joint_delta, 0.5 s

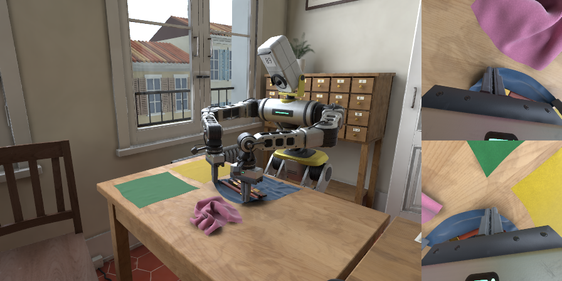R joints 86 15 -92 69 87 -86 -101, 527 -61 775, 0 0 -100, -43 -90 0, 2. L joints 84 21 -88 60 86 -87 -137, 570 142 775, 0 -1 -100, 7 -100 1, 2. Torso joints 273. Base. Camera 1269 690 1210, -67 -70 -24, -72 69 -1

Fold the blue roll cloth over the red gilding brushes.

R525524505572517481759498 L521550502606513477766498 B500500500
